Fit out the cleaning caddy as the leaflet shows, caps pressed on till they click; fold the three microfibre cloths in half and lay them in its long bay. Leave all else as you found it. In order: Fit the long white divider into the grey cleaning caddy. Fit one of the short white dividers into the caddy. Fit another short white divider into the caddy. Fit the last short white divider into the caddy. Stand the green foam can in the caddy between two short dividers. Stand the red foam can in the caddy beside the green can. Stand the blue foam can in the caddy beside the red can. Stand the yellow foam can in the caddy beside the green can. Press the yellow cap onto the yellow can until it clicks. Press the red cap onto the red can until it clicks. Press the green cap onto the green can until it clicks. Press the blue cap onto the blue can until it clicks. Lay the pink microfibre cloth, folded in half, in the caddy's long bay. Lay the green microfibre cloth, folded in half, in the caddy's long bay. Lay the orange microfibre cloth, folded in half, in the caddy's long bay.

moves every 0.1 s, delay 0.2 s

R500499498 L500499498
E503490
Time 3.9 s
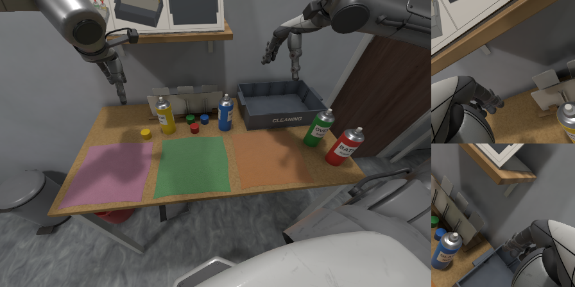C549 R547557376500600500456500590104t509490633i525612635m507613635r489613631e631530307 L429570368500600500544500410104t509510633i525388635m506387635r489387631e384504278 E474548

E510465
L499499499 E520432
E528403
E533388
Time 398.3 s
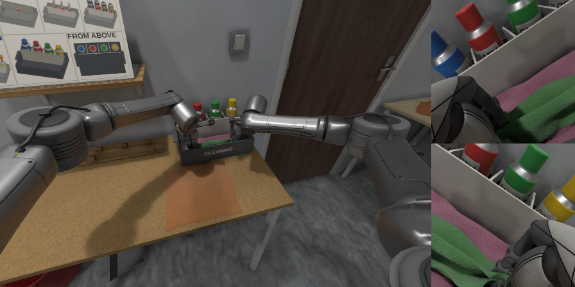C538 R523623415495600493474505596002t517541635i525560636m506560635r489559631e599561334 L477623401509600496526494404012t516464635i525436635m507435635r489436631e421548315 E485538

Rt499496500i500505500m500504500r500504500 L499498500t500503500i500496500m500497500r500496500
R499497499t499492500i499503501m500505501r500507500 L499498500t499505500i500494500m500494500r500494500
Rt498489500i499504501m500508500r500510500 Lt499507500i500493500m500493500r500493500
R499497499t499495500i499499500m500503500r500504500 L500497499t500501500i500499500m500499500r500499500
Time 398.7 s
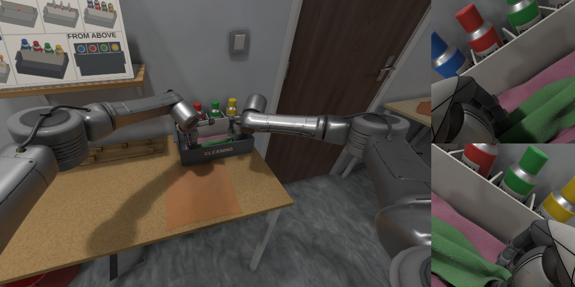C538 R523622415495600493474505596011t517539634i526568635m506564635r489564631e598561334 L477622402509600496526494404020t516467634i525431635m507431635r489431631e422548315 E485538

R499494499t499496500i500502500m500504500r500504500 L500494499t500502500i500498500m500498500r500498500
R499491499t500498500 L499491499t500502500m500498500r500498500
R499487500t499494500i500506500m500506500r500506500 L498487499t499504500i500496500m500495500r500496500
R499483500t500497500i500502500m500502500r500502500 L499483500501500500500t500502500i500499500m500499500r500499500
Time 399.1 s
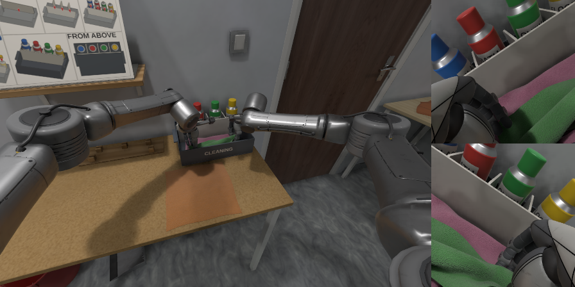C538 R522620415495600493474505596021t516532634i525570635m506570635r489570631e598560334 L477620402509600496526494404028t515471634i525427635m507427635r489427631e422547315 E485538

R500480499t499495500i500504500m500504500r500504500 L499480500t499504500i500496500m500497500r500496500
R500478499t500498500 L499478499501500500500t500502500i500498500r500498500
R499477498501500500500t499495500i500506500m500505500r500505500 L499478498502500501500t499504500i500496500m500496500r500496500
R499477498502500501500t500498500i500502500m500502500r500502500 L498479497t500501500i500499500m500499500r500499500
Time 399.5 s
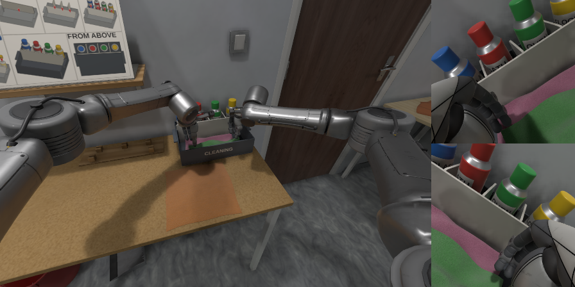C538 R522613416495600493474505596031t515527634i525574635m506574635r489575631e599556334 L476612402508600497526495404035t514475634i525423635m507424635r489423631e421542315 E485538

R499478497502500501500t499495500i500504500m500504500r500505500 L498478497502500500500t499504500i500496500m500496500r500496500
R499479497502500500500t500498500m500502500r500502500 L498478497502500500500t500502500i500498500m500498500r500499500
R499482498502500500500t499495500i500505500m500505500r500505500e499491501 L498481498502500501500t499504500i500496500m500496500r500496500
R499485498t500498500i500502500m500502500r500501500e500490501 L499484498t500501500i500499500m500499500r500499500
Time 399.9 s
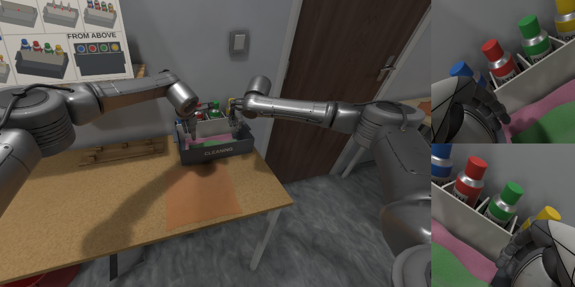C538 R522603415494600496474502596039t514523634i525579635m506579635r489580631e600553333 L476603402508600500526498404042t514478634i525420635m507420635r489419632e419537314 E485538

R500488498501500500500t499497500i500503500m500503500r500503500e499494501 L499488498501500500500t500502500i500498500m500498500r500498500
R500490498 L498492498r500499500
hold
Rt500499500 Lt500501500
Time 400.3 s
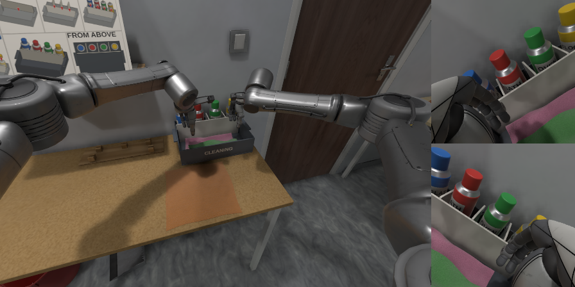C538 R522598415494600498474500597046t514520634i525582635m506582635r488582631e601549333 L475598402507600502526500404046t514480634i525418635m507418635r489418632e418533313 E485538

R499499499
hold
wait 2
R498498498
hold
